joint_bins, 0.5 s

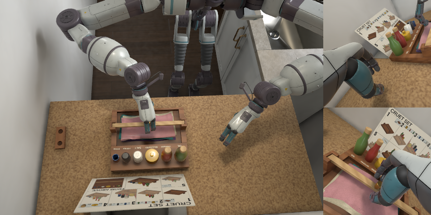R joints 74 75 -45 130 56 -66 47, 631 -308 105, 8 4 -100, 99 14 9, 44, tips 21 26 153, 30 91 155, 6 91 154. L joints 133 50 -113 121 48 -33 57, 710 40 131, 23 -19 -95, -72 62 -30, 40, tips 21 -28 153, 30 -88 155, 6 -88 154. Torso joints 437. Base. Camera 1051 -296 1214, -41 4 -91, 2 100 3

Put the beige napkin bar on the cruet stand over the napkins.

140 131 139 131 148 114 123 150 128 119 128 128 137 128 128 137 128 128 128 128 128 128 128 128 85 128 128 128 128 128 128 128 128 128 128 128 128 128
